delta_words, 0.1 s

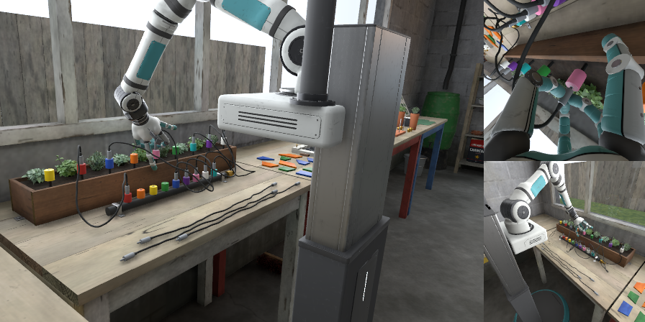R -296 298 1284, 20 74 64, -95 -1 32, 9, tips 0 -11 131, 89 -29 145, 6 12 132, -7 10 131, -95 -31 143. Base. Camera 455, 1 25 97, 100 -5 0

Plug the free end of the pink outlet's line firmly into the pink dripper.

R right 1 down 4 tipaway 0 close 9t500506496i500500500m498492494r504495496l495499496 B500500500
